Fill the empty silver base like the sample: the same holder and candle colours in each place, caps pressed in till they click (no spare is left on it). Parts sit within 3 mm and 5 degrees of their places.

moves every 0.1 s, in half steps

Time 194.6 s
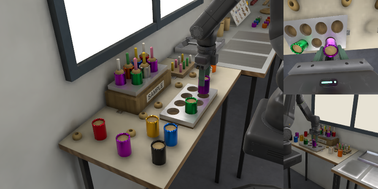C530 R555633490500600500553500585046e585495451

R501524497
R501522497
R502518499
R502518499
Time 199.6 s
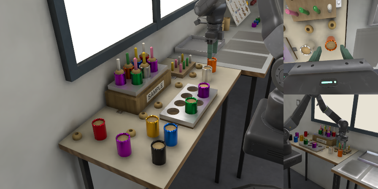C530 R579633558500600500553500585064e589510492

R501542497
R501548497
R501540497
R501522497
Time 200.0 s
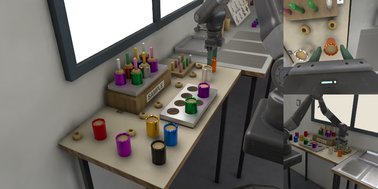C530 R579642558500600500553500585064e587514497

hold
hold
R499498496500500500476
hold
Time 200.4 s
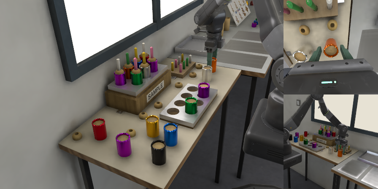C530 R579643558500600500553500585064e587515497

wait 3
R501498497
R501498497500500500494
hold
hold
R501474497
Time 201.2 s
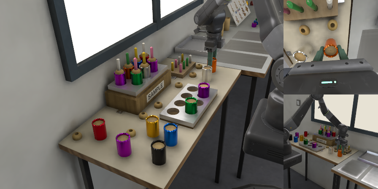C530 R579643558500600500553500585045e587515497

R499448496
R493422487
R487410475
R476416456
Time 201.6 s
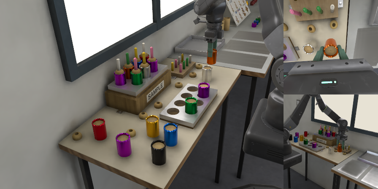C530 R578628556500600500553500585045e590507488

R463432437
R455460421
R450484414
R449504410
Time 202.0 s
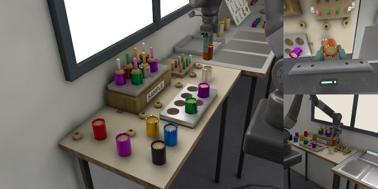C530 R568619540500600500553500585045e590500473

R447514411
R447518411
R447516411
R449516410
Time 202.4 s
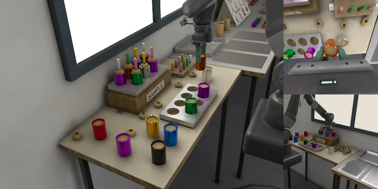C530 R556622522500600500553500585045e586498464

R449518410
R449518410
R447516411
R447516411
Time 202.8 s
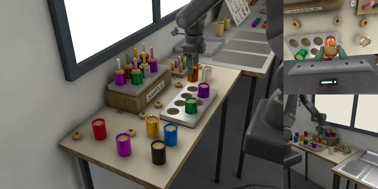C530 R545626502500600500553500585045e582497456

R450518412
R450518412
R451516416
R459514432
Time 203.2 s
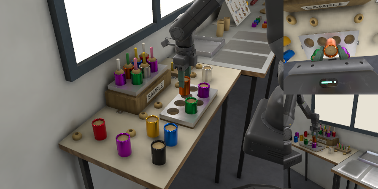C530 R535630486500600500553499585045e576497448

R470510451
R485504476
hold
R502498499
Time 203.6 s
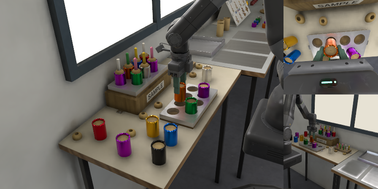C530 R530632477500600500553500585045e574498446

hold
hold
R500500500
R500506500
R502518499
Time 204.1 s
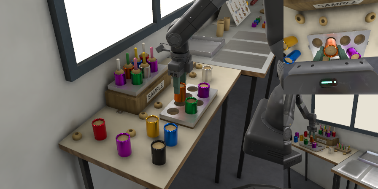C530 R529632477500600500553500585045e573498446

R502524499
R502522499
R503518501
R503516501
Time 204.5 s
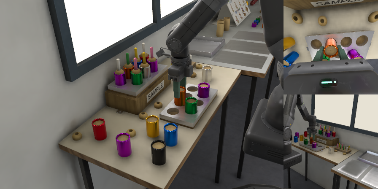C530 R530637477500600500553500585045e569500447

R502522499
R500528500
R499528498
R497526497
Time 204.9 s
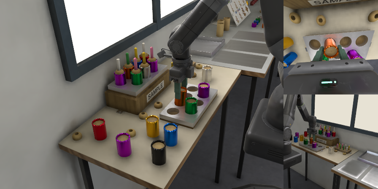C530 R531638478499600500553500585047e568500448

R494524496
hold
hold
R494510494
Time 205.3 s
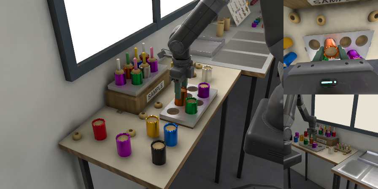C530 R531638478500600501553500585047e568501448

R494498494
R494486496
R497478497498500501504
R500472500500500500504
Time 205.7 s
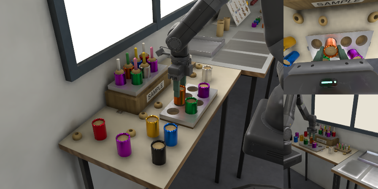C530 R529635477500600500552500585045e571499447

R502472499
R502482499
hold
hold
hold
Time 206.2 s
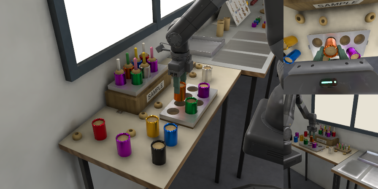C530 R530632477500600500553500585045e574498446

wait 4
R503500501
hold
hold
hold
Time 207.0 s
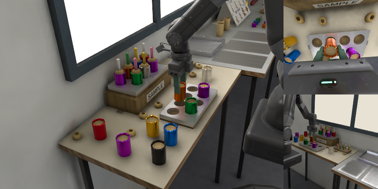C530 R530632477500600500553500585045e574498446

R502500499497500497500
R502502499495500493500
hold
R502500499499500498500
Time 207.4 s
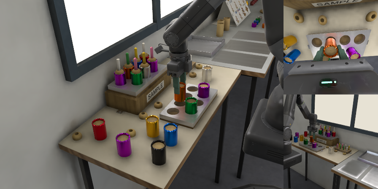C530 R530632477503600498553500585045e572499447

hold
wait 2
R502504499
R502508499
R500510500
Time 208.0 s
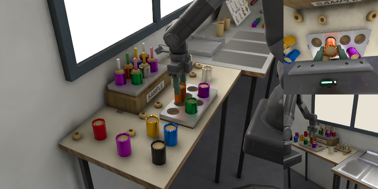C530 R530633477503600498553500585045e571499447

R501510502
R503510501
R502510499
R502510499
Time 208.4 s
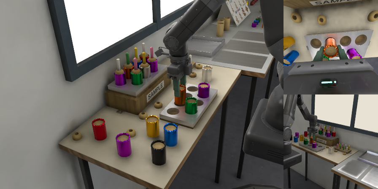C530 R530636477503600498553500585045e569500448

R502510499
R502510499
R500510500
R500510500
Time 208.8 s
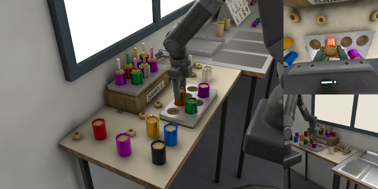C530 R530638477504600498553500585045e567501449

R502510499
R502510499
R502510499
R502510499
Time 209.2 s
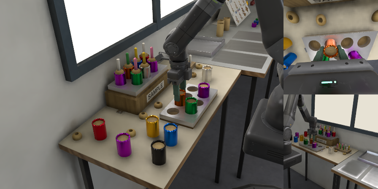C530 R530641477503600498553500585045e565502449

hold
R502498499
hold
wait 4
R500500500500500500510
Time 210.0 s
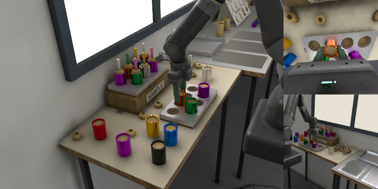C530 R530641477503600498553500585045e565503449

R500498500500500500508
hold
hold
hold
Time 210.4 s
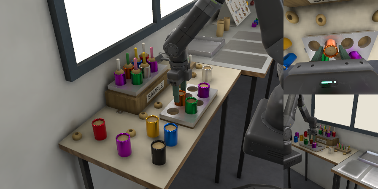C530 R530641477504600498553500585053e565503449

hold
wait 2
R502476499
R499450496500500500512
R487432481
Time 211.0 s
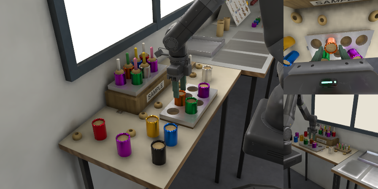C530 R529634477504600498553500585053e569500448

R470430464501500502500
R452450443
R440478426
R433498418
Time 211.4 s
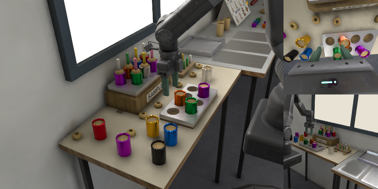C530 R518626464503600498553500585065e573497440

R433506418501500502500
R433510420
R431512420
R431512420499500503500
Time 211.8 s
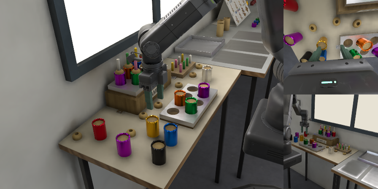C530 R503628446502600499553500585065e565501433

R433512420
R435510419501500502500
R433510420
R434510422
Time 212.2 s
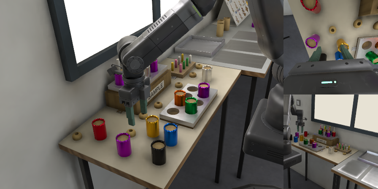C530 R488630429502600500553499585065e555507424

R437510425499500503500
R448508438
R465504455
R484502478
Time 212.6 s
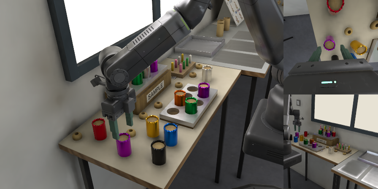C530 R477632417501600500553500585065e548513417

R495498493501500502500
hold
R503498501
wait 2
R503498503
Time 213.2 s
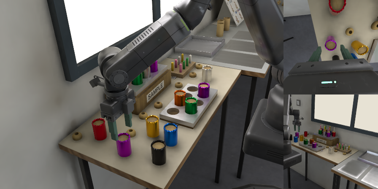C530 R477632417500600500553500585065e548514417

hold
hold
hold
R504520499
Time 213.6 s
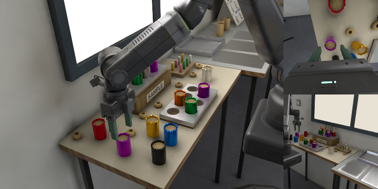C530 R477633417500600500553500585065e548514417

R504542499
R504550499
R502540499
R503522501
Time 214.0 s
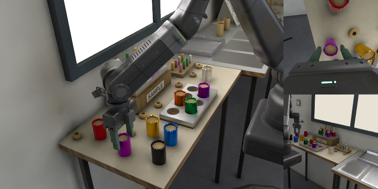C530 R477642417500600500553500585065e543518416

R503506501
hold
R502498499498500501476
hold
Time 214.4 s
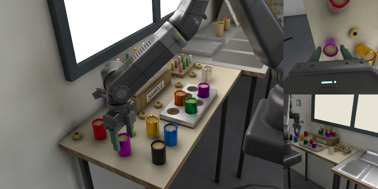C530 R477643417500600500553500585065e543518416

R503498501500500500500
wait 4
R503498501500500500493
R503498501500500500504
hold
hold
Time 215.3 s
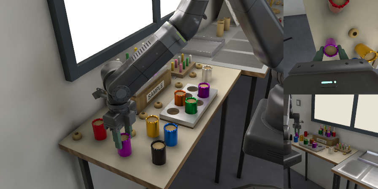C530 R477643417500600500553500585046e543518416

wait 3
R503474501
R506446504
R517422517
R533414533
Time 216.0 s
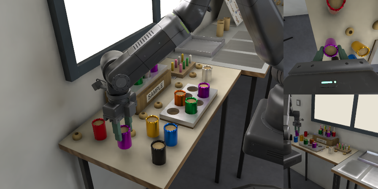C530 R479633418500600500553500585046e548513418

R550426552
R564448566
R571472575
R575488579
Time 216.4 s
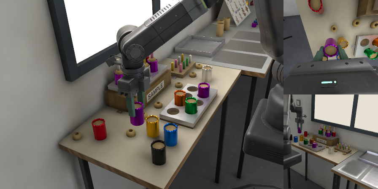C530 R491622431500600499553500585046e562503425

R576496581
R576500581
R575504579
R575508579
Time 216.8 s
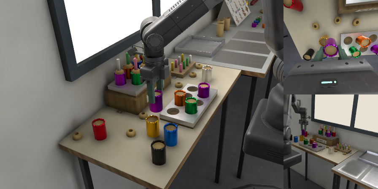C530 R507622449500600499553500585046e571498433

R572518576
R565532570
R546542547
R526542525
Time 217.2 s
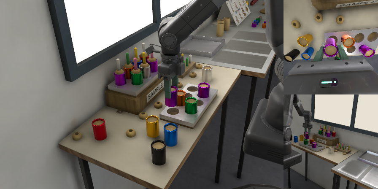C530 R521628463500600499553501585046e573497439

R510526509
R503508503
hold
hold
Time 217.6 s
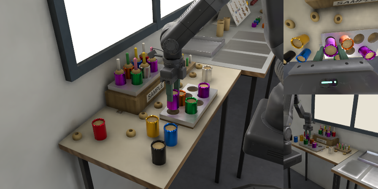C530 R522632464500600500553500585046e571498440

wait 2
R501500497
hold
R499498498
R500498500
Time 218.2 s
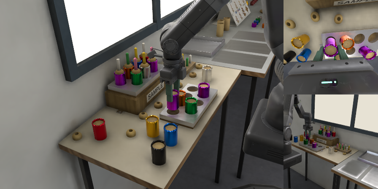C530 R521632464500600500553500585046e571498439

hold
hold
R502512499
R502524499
R502526499
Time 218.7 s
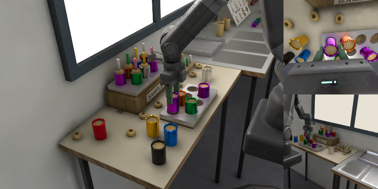C530 R522635464500600500553500585046e568500440

R502520499
R502516499
R502516499
R503516501
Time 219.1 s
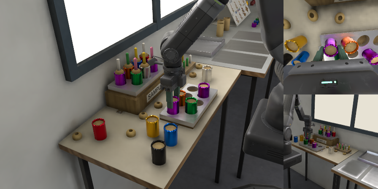C530 R522639463501600500553500585046e565501440

R503514501
R502508499
hold
hold
R500500500500500500510
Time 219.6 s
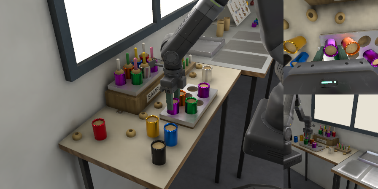C530 R522641463500600500553500585046e563502441

R500500500500500500507
hold
hold
hold
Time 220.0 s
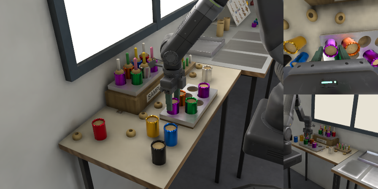C530 R522641463501600500553500585053e563503441

hold
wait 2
R503474501
R497450499501500502512
R473442489
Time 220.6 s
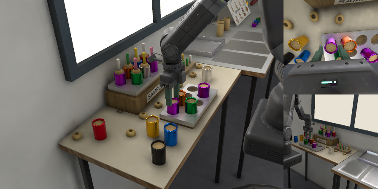C530 R521636464500600500553500585053e567500440

R443450476500500500500
R418468467
R407488465
R402500463
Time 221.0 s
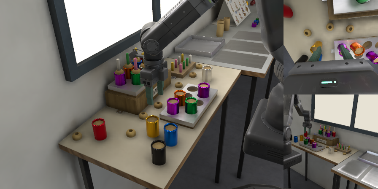C530 R502629456500600500553500585065e564502437

R402506463
R402508463
R402506463
R402506463
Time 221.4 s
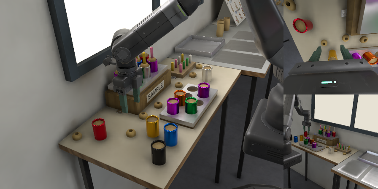C530 R480630448501600500553499585065e550510433

R404506464
R404506464
R409506464
R426504471
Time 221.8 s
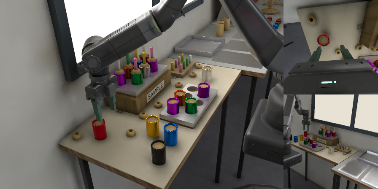C530 R460632441501600500553499585065e538521429

R446502479
R473500490
hold
hold
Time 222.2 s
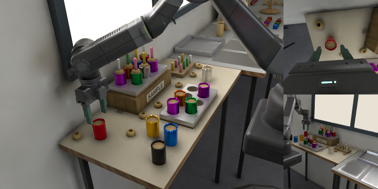C530 R454632439500600500553500585065e533526428

hold
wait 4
R503520501
R503542501
R501548502
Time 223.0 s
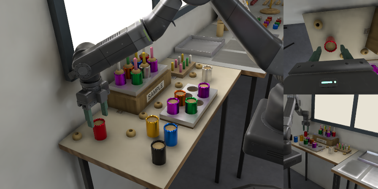C530 R455637439500600500553500585065e532528428

R503538501
R503522501
hold
hold
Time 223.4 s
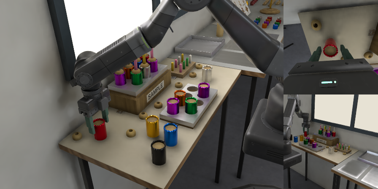C530 R454643439500600500553500585065e529530427

R502498499500500500476
hold
hold
hold
hold
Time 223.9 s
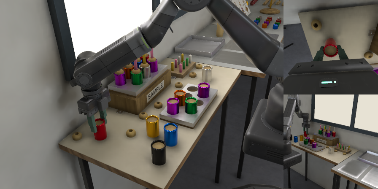C530 R454643439500600500553500585045e529530427

hold
hold
R503498501500500500495
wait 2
R504472501
R508444504
R522418515
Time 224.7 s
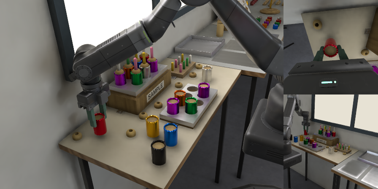C530 R455635440500600500553500585045e532528428

R540410530
R562422544
R579446555
R588468562
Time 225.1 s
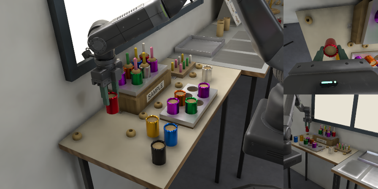C530 R469621450500600500553500585045e545514432

R591482565
R592490567
R592494567500500500500
R594494566
